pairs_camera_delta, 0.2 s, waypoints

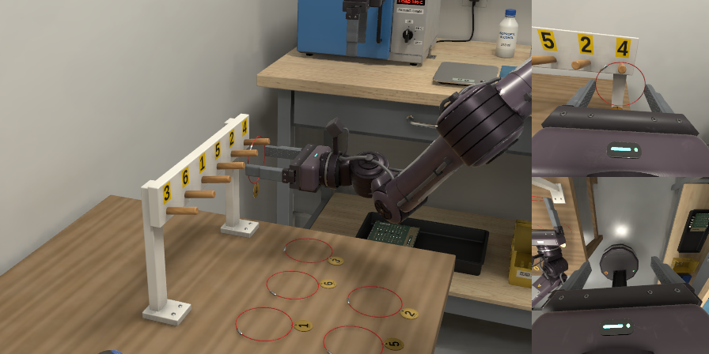R 186 -275 1450, 0 92 40, 27 -39 88, 110. L -8 -31 1338, -94 -13 32, 35 -38 86, 90. Camera 667, 0 -92 -40

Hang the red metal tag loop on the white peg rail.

R: position x=+0 y=+0 z=+0 rotation rx=+0.0 ry=+0.0 rz=+0.1 | L: position x=+0 y=+0 z=+0 rotation rx=-0.1 ry=+0.0 rz=+0.1 grip=+20
